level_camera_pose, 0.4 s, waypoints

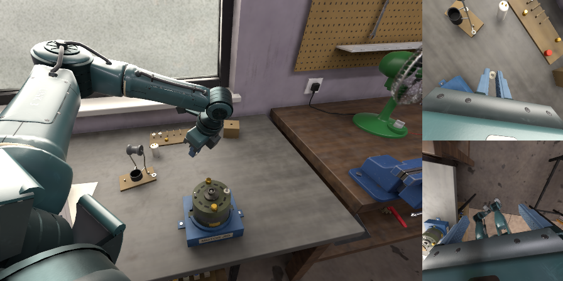R 396 239 37, 0 100 0, 57 0 -82, 110. L -51 389 450, -34 91 25, 59 0 80, 15. Base. Camera 523, 0 61 79, 100 0 0
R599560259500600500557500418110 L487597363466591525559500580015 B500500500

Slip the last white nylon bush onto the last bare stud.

L492586326461591515537500593000
